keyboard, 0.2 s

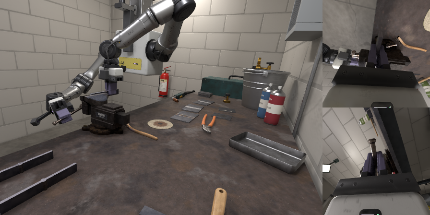R -354 253 643, 65 10 -75, 14 96 26, 10. L -210 161 760, 0 100 0, 87 0 -49, 6. Base. Camera 292, 2 28 96, 100 -7 0

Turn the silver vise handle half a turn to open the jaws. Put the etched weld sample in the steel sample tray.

R> a1 r12 s2 k8 j4 x10 L> x6
